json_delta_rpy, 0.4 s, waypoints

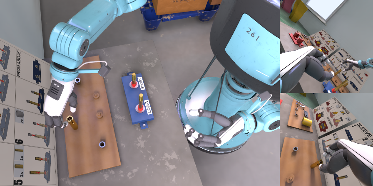R 694 -233 108, 0 0 -100, 96 29 0, 28, tips 15 25 124, 23 68 125, 7 68 126. L 459 9 123, 43 -90 0, -90 -43 0, 31, tips 15 -23 124, 21 -70 125, 4 -70 125. Base. Camera 722 67 720, -32 -32 -89, -74 68 3

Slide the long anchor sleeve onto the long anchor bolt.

{"right": {"position": {"x": 0.4, "y": -0.1, "z": -23.4}, "grip": 0.15, "thumb": {"thumb_x": 0.1, "thumb_y": 7.6, "thumb_z": 0.0}, "index": {"index_x": 0.0, "index_y": -6.1, "index_z": 0.0}, "middle": {"middle_x": 0.0, "middle_y": -9.7, "middle_z": 0.1}}, "left": {"position": {"x": 0.0, "y": 0.0, "z": -0.1}, "thumb": {"thumb_x": 0.2, "thumb_y": -0.7, "thumb_z": 0.1}, "index": {"index_x": 0.0, "index_y": 0.4, "index_z": 0.5}, "middle": {"middle_x": 0.0, "middle_y": 0.4, "middle_z": 0.2}}, "base": {"forward": 0.0, "left": -0.1, "turn_left": 0.0}}
